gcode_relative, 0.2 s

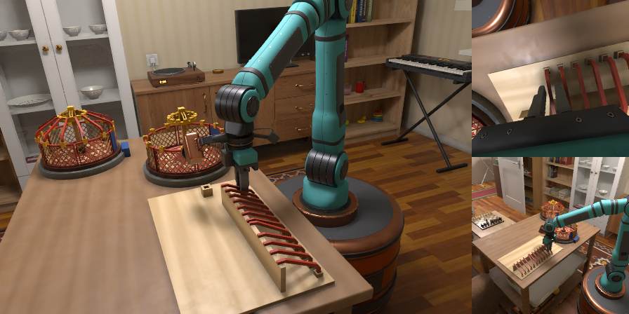R 617 -71 45, -1 0 -100, 66 75 0, 18. Base. Camera 1317 313 489, -80 -45 -40, -47 88 -6

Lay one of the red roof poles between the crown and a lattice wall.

G91 G1 X-0.4 Y-0.9 Z-0.2 A0.2 B-0.3 C-0.5 S0.0
